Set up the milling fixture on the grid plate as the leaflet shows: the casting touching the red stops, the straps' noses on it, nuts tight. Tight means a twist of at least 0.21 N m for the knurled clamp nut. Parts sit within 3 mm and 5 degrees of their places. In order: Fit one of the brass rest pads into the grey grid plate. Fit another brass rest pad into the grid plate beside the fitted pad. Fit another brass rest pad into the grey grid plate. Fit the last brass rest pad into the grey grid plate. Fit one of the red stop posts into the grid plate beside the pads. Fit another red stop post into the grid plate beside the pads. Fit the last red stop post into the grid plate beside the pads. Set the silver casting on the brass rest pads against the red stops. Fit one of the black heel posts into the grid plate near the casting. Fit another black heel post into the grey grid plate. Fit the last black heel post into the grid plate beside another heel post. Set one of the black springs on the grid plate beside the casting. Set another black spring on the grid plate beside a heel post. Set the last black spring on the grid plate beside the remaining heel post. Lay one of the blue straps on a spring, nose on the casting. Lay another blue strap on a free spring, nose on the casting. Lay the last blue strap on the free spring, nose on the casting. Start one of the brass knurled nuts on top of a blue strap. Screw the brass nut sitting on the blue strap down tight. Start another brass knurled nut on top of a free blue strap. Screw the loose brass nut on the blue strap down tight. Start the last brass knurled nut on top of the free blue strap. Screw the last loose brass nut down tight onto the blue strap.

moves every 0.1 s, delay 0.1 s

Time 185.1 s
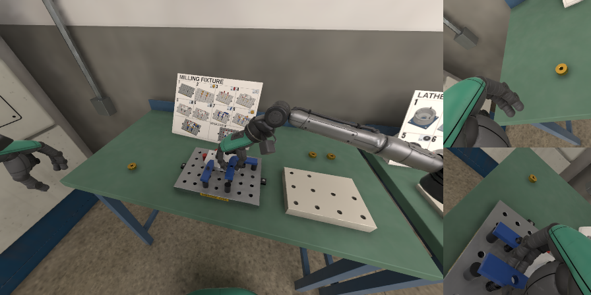C541 R506593329501600500402501522020t515528624i524563625m506563625r490543556l478541551e601549283 L392577305500600501522501402050t515485625i523421626m506421625r490460566l479461560e377554202 E498535

hold
hold
R499500499501501500500
R498501499501501501500
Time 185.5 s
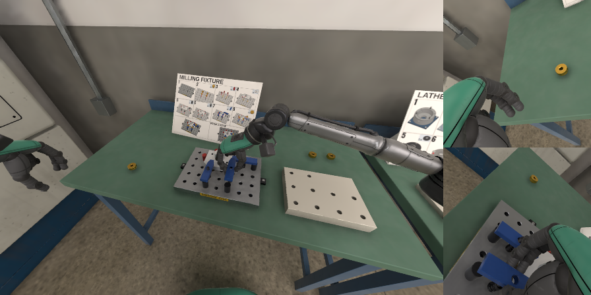C541 R506593330500600500403500523020t515528624i524563625m506563625r490543556l478541551e602550283 L392577305500600501522501402050t515485625i523421626m506421625r490460566l479461560e377554202 E498535

R499505499501501501500
R500508500
R500513500
R500515500
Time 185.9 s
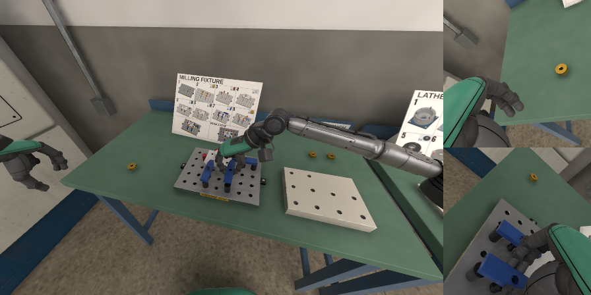C541 R506596330499600501403499523020t515528624i524563625m506563625r490543556l478541551e602551282 L392577305500600501522501402050t515485625i523421626m506421625r490460566l479461560e377554202 E498535

R500510499
hold
hold
R500499500
R500500500t503521493i498489497m500490496
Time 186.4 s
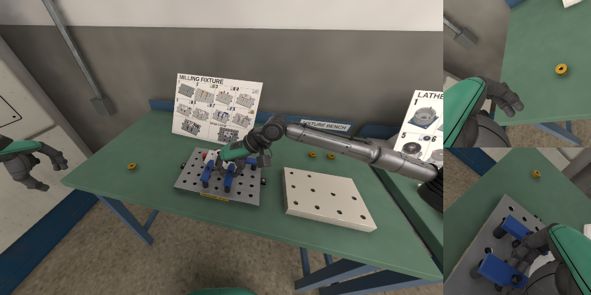C541 R506600329499600501403499523020t515528624i524563625m506563625r490543556l478541551e602552282 L392577305500600501522501402050t515485625i523421626m506421625r490460566l479461560e377554202 E498535

Rt501507498i500496499m500496499
Rt500499500i500501500m500501500
Rt500499500i500501500
Rt500499500i500502500m500502500
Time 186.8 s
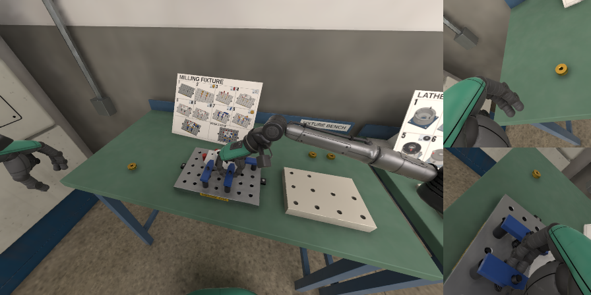C541 R506600330499600501403499523023t515526624i524564626m506565626r490543556l478541551e602553282 L392577305500600501522501402050t515485625i523421626m506421625r490460566l479461560e377554202 E498535

Rt500498500i500502500m500502500
Rt500495500i500506500m500506500r500499501l500499501
Rt500490500i500511500m500511500r500497503l501498503
Rt500490500i500512500m500512500r500498506l500499505
Rr500499504l500499504
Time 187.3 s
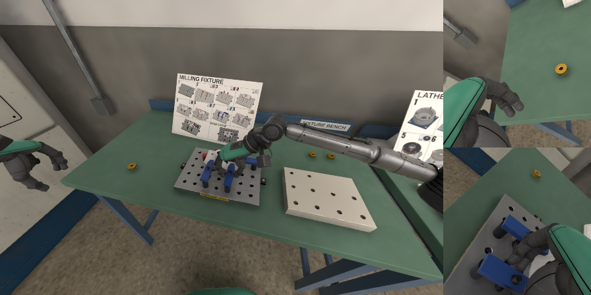C541 R506600329499600501403499523039t515519624i524573626m506573626r490541558l479540553e602553282 L392577305500600501522501402050t515485625i523421626m506421625r490460566l479461560e377554202 E498535

Rr500500503
Rr500500502l500500503
hold
Rr500500502
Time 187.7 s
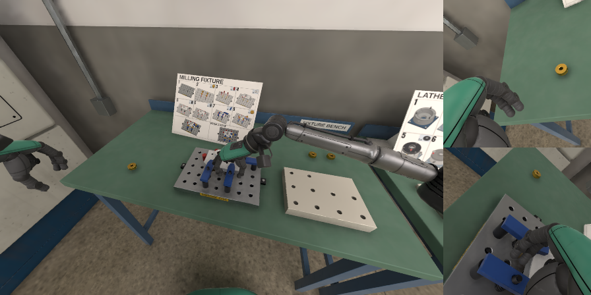C541 R506600329499600501403499523050t515514624i524579626m506579626r490540562l478539557e602553282 L392577305500600501522501402050t515485625i523421626m506421625r490460566l479461560e377554202 E498535

R500498500r500500502l501500502
R500488500r500500502
R503477501r500500502e502488501
R517476507500501500500
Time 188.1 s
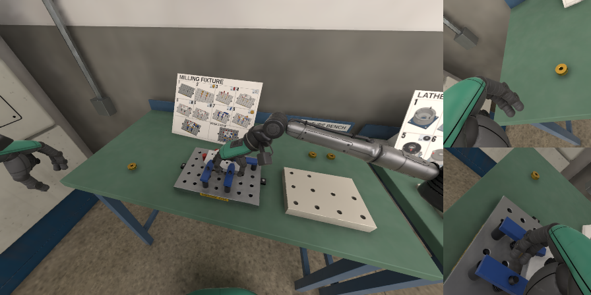C541 R506595330499600501403499523050t515514624i524579626m506579626r490540565l479539559e602550282 L392577305500600501522501402050t515485625i523421626m506421625r490460566l479461560e377554202 E498535

R532481514500503500500
R543491518500503500500
R549500520500503500500
R552504522499504500500
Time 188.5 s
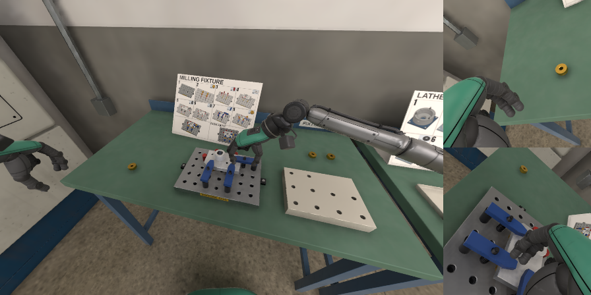C541 R523591337499600502404499527050t515514624i524579626m506579626r490540566l479539559e609548276 L392577305500600501522501402050t515485625i523421626m506421625r490460566l479461560e377554202 E498535

R552504522499504500500
R551504521500504499500e510496488
R551504521500504499500e508495491
R551504521500504500500
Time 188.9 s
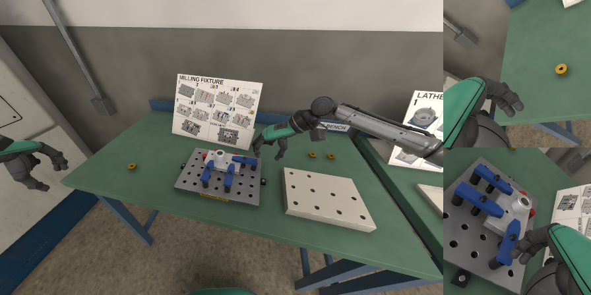C541 R543593346500600501405499533050t515514624i524579626m506579626r490540566l479539559e613548271 L392577305500600501522501402050t515485625i523421626m506421625r490460566l479461560e377555202 E498535

R551504522500504500500
R551503522500504499500
R551504521499504499500
R551504521500504499500
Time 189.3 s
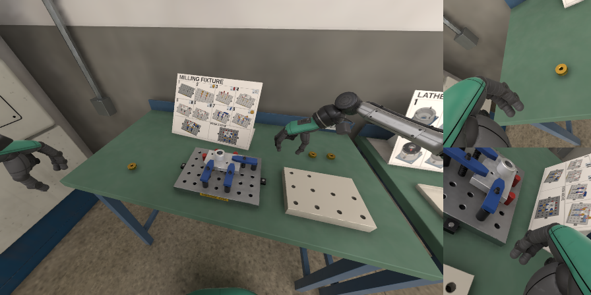C541 R566594355500600501408499538050t515514624i524579626m506579626r490540566l479539559e615547269 L392577305500600501522501402050t515485625i523421626m506421625r490460566l479461560e377554202 E498535

R550504521500504499500e493498509
R551503522500504499500e489497514
R550504522500503500500e484498519
R545512520500503500500
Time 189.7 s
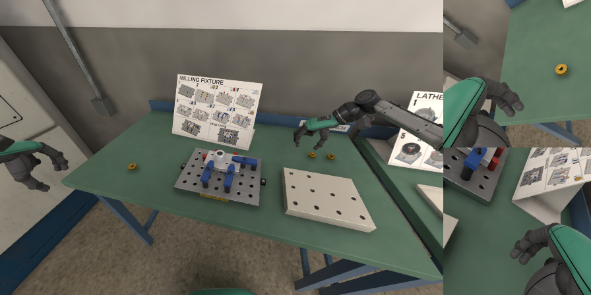C541 R588596365500600500410500543050t515514624i524579626m506579626r490540566l479539559e611548274 L392577305500600501522501402050t515485625i523421626m506421625r490460566l479461560e377554203 E498535

R538519517501503499500
R523525510
R510526504500501498500
R503516501
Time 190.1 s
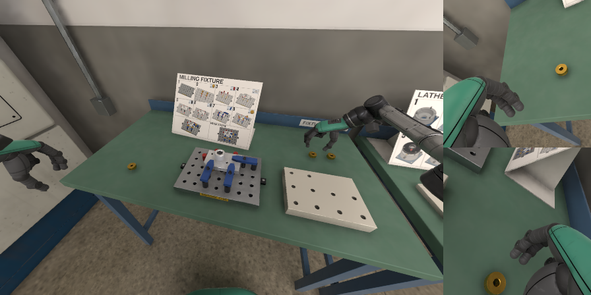C541 R601605370499600500411499546050t515514624i524579626m506579626r490540566l479539559e601548283 L392577304500600501522501402050t515485625i523421626m506421625r490460566l479461560e377554202 E498535

R501505501
hold
hold
R499503498t500503500i500497500m500497500
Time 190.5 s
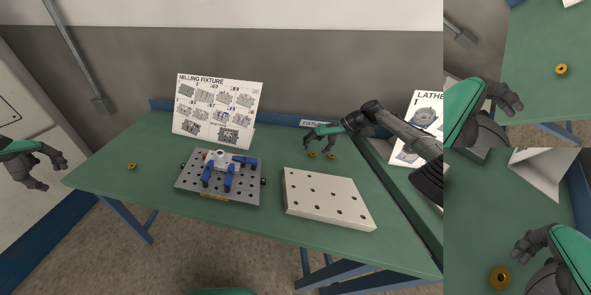C541 R602608371500600500411500547050t515514624i524579626m506579626r490540566l479539559e599550285 L392577305500600501522501402050t515485625i523421626m506421625r490460566l479461560e377554202 E498535

R498506496500500501500t500505500i500495500m500494500
R498509496t500505500i500494500
R498511497t500505500i500495500m500495500
R499510498t500501500i500499500m500499500
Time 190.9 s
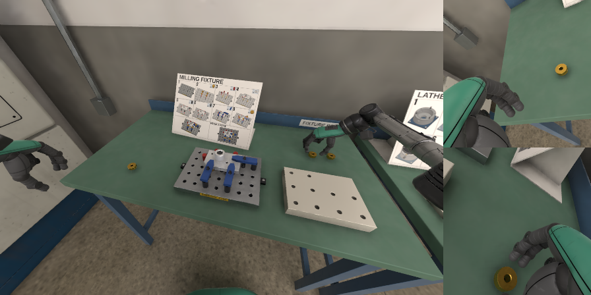C541 R601611369500600500411500546039t515519624i524573626m506573626r490540566l479539559e601552283 L392577305500600501522501402050t515485625i523421626m506421625r490460566l479461560e377554203 E498535

R500507500t501507499i500496499m500496499l500500499
Rt500501500i500499500m500499500l500499500
R499501500t500504499i500497499m500497499
Rt500499500i500501500m500501500l500500501
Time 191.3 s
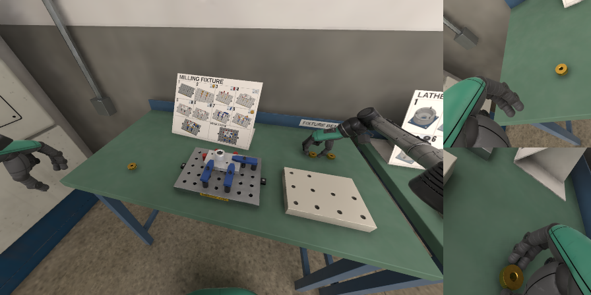C541 R601614369500600500411500547033t515522624i524571625m506571625r490540566l479539559e600553283 L392577305500600501522501402050t515485625i523421626m506421625r490460566l479461560e377554202 E498535

hold
Rt500501501i500498501m500498501
Rt500503500i500496500m500496500
Rt500504500i500495500m500495500
Rt500505500i500494500m500494500
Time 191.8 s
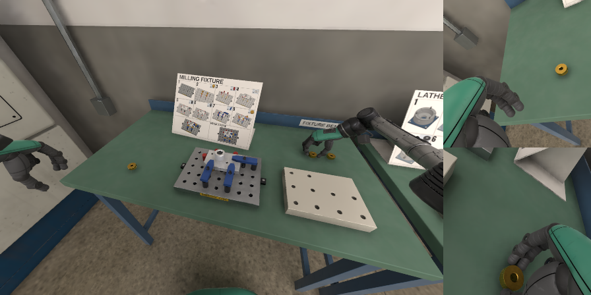C541 R601614369500600500411500547030t515524624i524568625m506568625r490540566l478539560e600553283 L392577305500600501522501402050t515485625i523421626m506421625r490460566l479461560e377554202 E498535

Rt500499500m500495500
Rt500504499i500498499m500498499
Rt501515496i499494498m500494497r500500498l501500498
Rt502527491i498491496m499490495r500500497l501500497
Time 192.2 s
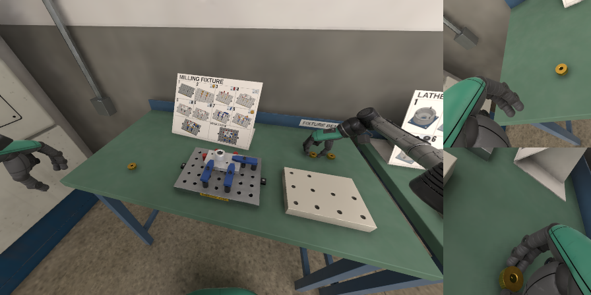C541 R601614369500600500411500547026t515524624i524565625m506566625r490540565l479539560e600553283 L392577305500600501522501402050t515485625i523421626m506421625r490460566l479461560e377554202 E498535

R500498500t503529490i498488496m499488494
R499488499500499500500i498487496m499487495r500500497l501500497
R496479499500496500500i498486496r500500497
R486477496501487500500t502526491l501500498
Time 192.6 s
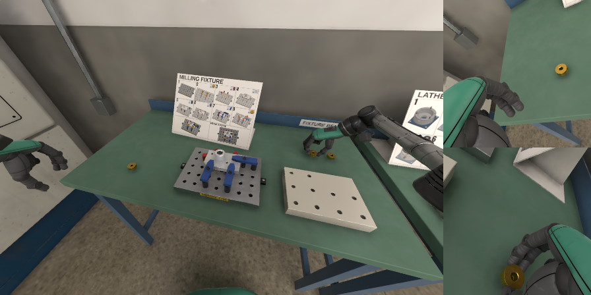C541 R600610369500600500411500545024t515527624i524565625m506566625r490540562l479539556e601552282 L392577304500600501522501402050t515485625i523421626m506421625r490460566l479461560e377554202 E498535

R476481493500478500500m500486494r500500497l500500498
R468485492500471500500
R463488491500467500500r500501497l500500498
R461489488499465500500
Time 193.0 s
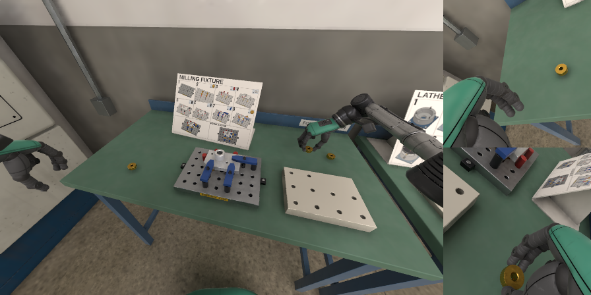C541 R589603366500600501401499512024t515527624i524565625m506566625r491540559l479539554e598549285 L392577305500600501522501402050t515485625i523421626m506421625r490460566l479461560e377554203 E498535

R461490487499465500500l500501498e477491516
R461489487499465500500e476491514
R462489487499465500500r499501499e475494514
R461490488499465500500e474495513
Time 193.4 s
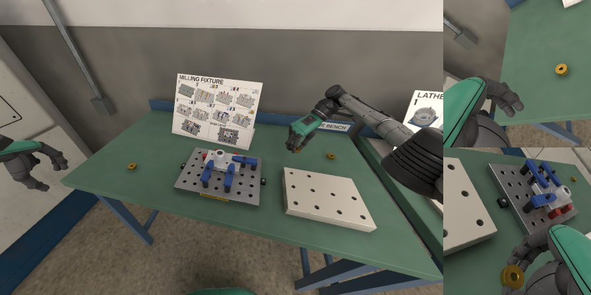C541 R573599361500600501408500461024t515527624i524565625m506566625r491541557l479540552e589547292 L392577305500600501522501402050t515485625i523421626m506421625r490460566l479461560e377554203 E498535

R462490489499465500500r499501499l500501499e472495512
R462489490499465501500e470494510
R462490490499465500500e470489510
R462490491500465500500r500502499e470480510
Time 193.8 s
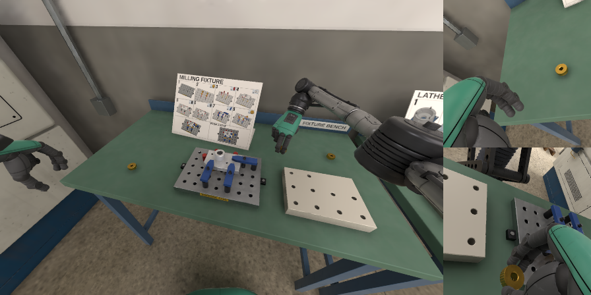C541 R554594355500600500446500416024t515527624i524565625m506566625r490542556l478541551e574543297 L392577305500600501522501402050t515485625i523421626m506421625r490460566l479461560e377554202 E498535

R462490491500465500500e468475509
R463489492499465500500e463474506
R464489493499466500500e461477504
R464490493500466500500e465479501
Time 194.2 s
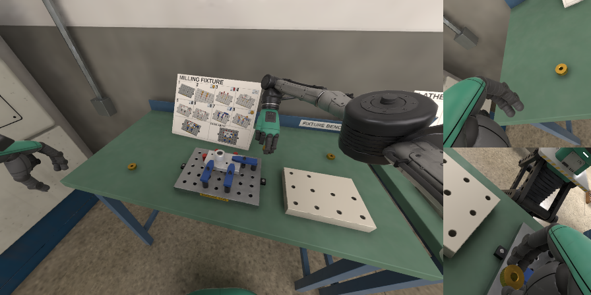C541 R538590352500600500496500400024t515527624i524565625m506566625r490543556l478541551e559532300 L392577304500600500522500402050t515485625i523421626m506421625r490460566l479461560e377554203 E498535

R464490491500466500500e469482499
R466493491499469500500e473488497
R471498492499474500500
R482511495500483500500
